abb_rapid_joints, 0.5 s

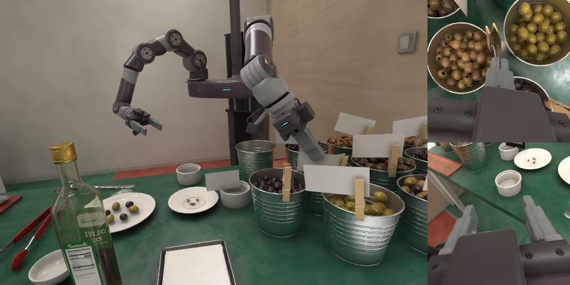R joints 17 51 48 57 -112 -78 24, 466 -100 168, 2 94 -34, 100 -3 -1, 68. L joints 27 76 0 46 140 -62 -89, 517 560 181, -22 52 -82, 97 17 -16, 0. Torso joints 765. Camera 1052 690 376, -75 -60 -29, -61 79 -7
T_ROB_R: MoveAbsJ [16.9,51.3,47.8,56.9,-112.1,-78.0,24.3], vmax, fine, tool0;
T_ROB_R: g_MoveTo 68.0;
T_ROB_L: MoveAbsJ [26.7,76.2,-0.3,46.2,140.1,-62.0,-88.8], vmax, fine, tool0;
T_ROB_L: g_MoveTo 0.3;
Set_torso [765.0];

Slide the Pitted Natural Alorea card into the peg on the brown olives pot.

T_ROB_L: MoveAbsJ [27.5,74.9,-0.9,46.5,142.2,-62.6,-92.1], vmax, fine, tool0;
T_ROB_L: g_MoveTo 0.0;
